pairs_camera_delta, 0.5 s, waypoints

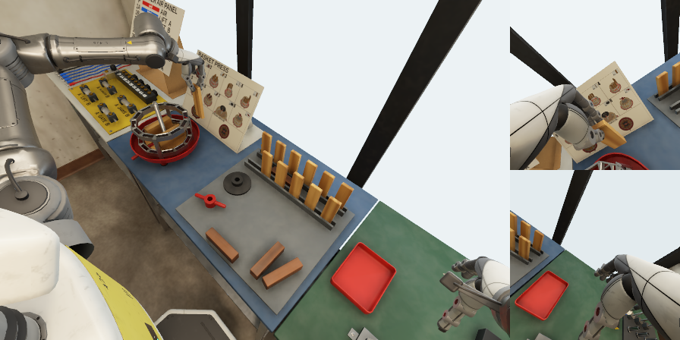R 361 227 447, -3 64 77, 71 -52 47, 104, tips 9 -10 133, 25 112 135, 7 113 135, -11 113 131. L -211 -301 881, -3 64 77, -68 55 -48, 7, tips 16 -36 134, 26 -59 136, 7 -60 135, -11 -47 60. Base. Camera 782, 3 -64 -77

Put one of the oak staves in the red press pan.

R: position x=+0 y=-1 z=+0 | L: position x=-96 y=-73 z=+16 rotation rx=+0.0 ry=-0.7 rz=+0.0 grip=-7 thumb thumb_x=+2 thumb_y=-18 thumb_z=-6 index index_x=-3 index_y=+11 index_z=-5 middle middle_x=-1 middle_y=+7 middle_z=-3 ring ring_x=+0 ring_y=+1 ring_z=+0 | base forward=+0 left=+0 turn_left=+0.0
